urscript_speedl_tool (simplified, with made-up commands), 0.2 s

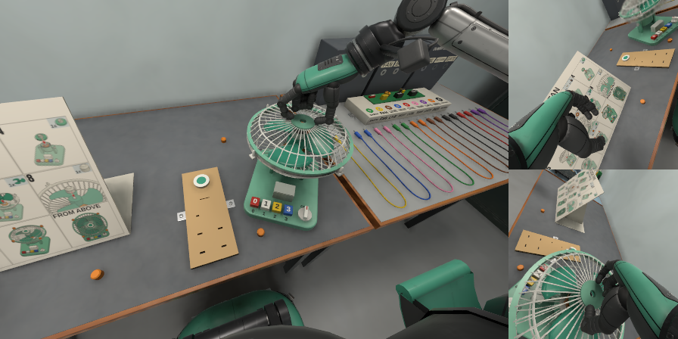R 120 241 333, -1 100 -1, -98 -1 21, 27, tips 16 19 107, 16 76 108, 6 45 63, -10 43 56, -22 41 51. L -441 200 17, 0 100 0, -28 0 -96, 39, tips 15 -20 124, 24 -74 125, 6 -74 125, -10 -40 66, -21 -39 59. Base. Camera 446, 4 77 63, 100 -5 0

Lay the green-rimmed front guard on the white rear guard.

right: speedl(in_tool([-0.002, -0.002, 0.029, 0.00, 0.00, 0.00]), a=5)
right: rq_move(224)
right: set_thumb([0.000, 0.000, 0.000])
right: set_index([0.000, 0.000, 0.000])
right: set_middle([0.000, 0.000, 0.000])
right: set_ring([0.000, 0.000, 0.000])
right: set_little([0.000, 0.000, 0.000])
left: speedl(in_tool([0.000, 0.000, 0.000, 0.00, 0.00, 0.00]), a=5)
left: rq_move(152)
left: set_thumb([0.000, 0.000, 0.000])
left: set_index([0.000, 0.000, 0.000])
left: set_middle([0.000, 0.000, 0.000])
left: set_ring([0.000, 0.000, 0.000])
left: set_little([0.000, 0.000, 0.000])
set_base([0.000, 0.000, 0.00])
